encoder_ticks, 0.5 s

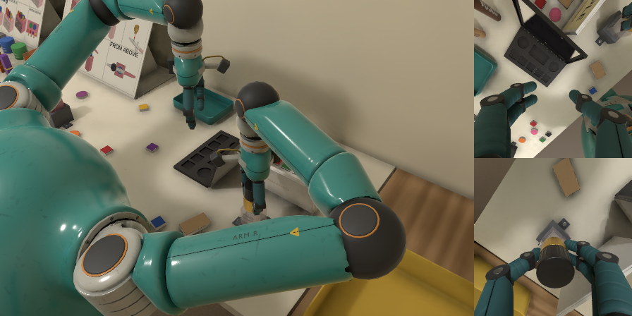R joints -47 135 99 125 -69 89 -161, 373 -184 103, 0 0 -100, 57 82 0, 32, tips 0 -24 145, 12 25 147, -12 24 147. L joints 136 53 -65 110 -65 101 -44, 401 38 190, 0 0 -100, -71 -70 0, 50, tips 0 34 146, 12 -33 147, -12 -32 147. Torso joints 331. Base. Camera -45 -587 731, 51 55 -66, 73 -68 -1
1513,3585,3172,3473,1267,3057,221,32,0,-24,145,12,25,147,-12,24,147,3590,2647,1307,3299,1312,3198,1553,50,0,34,146,12,-33,147,-12,-32,147,331,0,0,2048

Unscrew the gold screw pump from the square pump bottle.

1550,3582,3134,3469,1283,3044,605,46,0,-33,145,12,32,147,-12,31,147,3593,2647,1308,3298,1313,3200,1553,49,0,34,146,12,-33,147,-12,-33,147,329,0,0,2048
